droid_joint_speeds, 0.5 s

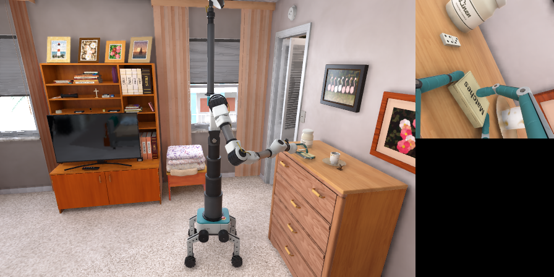R joints 17 43 -44 102 -17 -23 122, 705 -175 41, 91 32 -28, 42 -76 50, 69, tips 0 -50 199, -10 -5 188, -52 32 200. Torso joints 546. Base. Camera -68 -1799 669, 1 95 -31, 100 -1 0

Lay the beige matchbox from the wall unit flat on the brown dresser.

[0.00, 0.00, 0.00, 0.00, 0.00, 0.00, 0.00, 0.55, 0.000, -0.039, 0.001, 0.018, 0.011, 0.011, -0.038, 0.030, -0.002, -0.001, 0.000, 0.000, 0.000]
